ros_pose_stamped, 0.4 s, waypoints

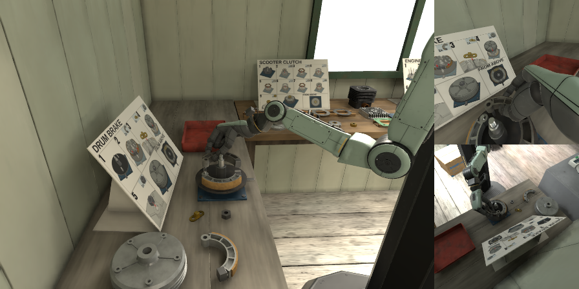R 502 -386 100, 65 23 -72, 34 -94 0, 7, tips 19 37 148, 22 73 150, 8 54 76, -14 51 67. Camera 729 441 575, -25 -85 -45, -96 29 0
pose: {position: {x: 0.5016, y: -0.3860, z: 0.0996}, orientation: {x: -0.914, y: -0.158, z: -0.368, w: 0.062}}
gripper: {position: 0.0074}
thumb: {thumb_x: 0.0187, thumb_y: 0.0370, thumb_z: 0.1483}
index: {index_x: 0.0220, index_y: 0.0733, index_z: 0.1500}
middle: {middle_x: 0.0084, middle_y: 0.0538, middle_z: 0.0763}
ring: {ring_x: -0.0135, ring_y: 0.0510, ring_z: 0.0673}

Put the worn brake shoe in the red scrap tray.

pose: {position: {x: 0.5010, y: -0.3916, z: 0.1095}, orientation: {x: -0.914, y: -0.157, z: -0.369, w: 0.062}}
gripper: {position: 0.0000}
thumb: {thumb_x: 0.0215, thumb_y: 0.0559, thumb_z: 0.1427}
index: {index_x: 0.0248, index_y: 0.0540, index_z: 0.1430}
middle: {middle_x: 0.0084, middle_y: 0.0533, middle_z: 0.0766}
ring: {ring_x: -0.0135, ring_y: 0.0505, ring_z: 0.0675}
